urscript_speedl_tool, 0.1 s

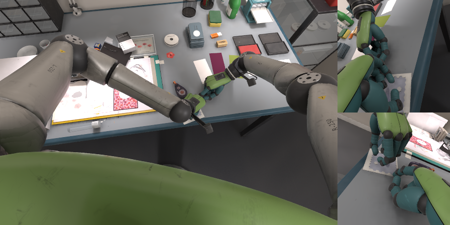R 184 694 369, -14 94 -32, -98 -17 -9, 0, tips 32 78 94, 29 110 121, 6 40 64, -10 38 59, -22 37 55. L 114 673 292, 2 100 3, -62 3 -78, 5, tips 17 -32 106, 18 -61 108, 6 -44 74, -10 -40 66, -22 -39 59. Camera 681, 0 92 40, 100 0 0

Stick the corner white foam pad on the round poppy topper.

speedl(in_tool([0.000, 0.000, 0.000, 0.00, 0.00, 0.00]), a=5) # right
rq_move(255) # right
set_thumb([0.000, 0.000, 0.000]) # right
set_index([0.000, 0.000, 0.000]) # right
set_middle([0.000, 0.000, 0.000]) # right
set_ring([0.000, 0.000, 0.000]) # right
set_little([0.000, 0.000, 0.000]) # right
speedl(in_tool([0.001, 0.008, 0.043, 0.00, 0.00, 0.00]), a=5) # left
rq_move(242) # left
set_thumb([0.000, 0.000, 0.000]) # left
set_index([0.000, 0.000, 0.000]) # left
set_middle([0.000, 0.000, 0.000]) # left
set_ring([0.000, 0.000, 0.000]) # left
set_little([0.000, 0.000, 0.000]) # left
